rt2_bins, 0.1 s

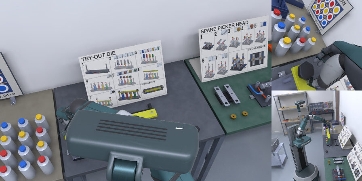R 206 625 187, 0 -1 -100, 24 97 -1, 41, tips 10 18 124, 21 74 125, 4 75 125. Base. Camera -201 78 1166, 56 30 -77, 46 -89 -1

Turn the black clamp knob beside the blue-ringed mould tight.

0 113 132 128 128 128 133 149 128 128 128 128 128 128 128 128 128 128 128 128
